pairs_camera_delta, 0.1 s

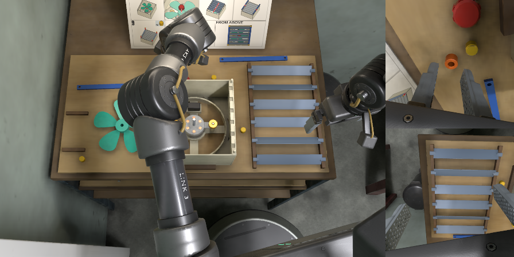R 317 -16 840, -1 31 95, -97 24 -9, 110. L -80 -185 1105, -22 19 96, -50 82 -28, 31. Base. Camera 1045, 1 -31 -95

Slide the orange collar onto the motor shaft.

R: position x=+0 y=+0 z=+0 | L: position x=+0 y=+6 z=+17 rotation rx=+0.1 ry=+0.0 rz=+0.0 | base forward=+0 left=+0 turn_left=+0.0
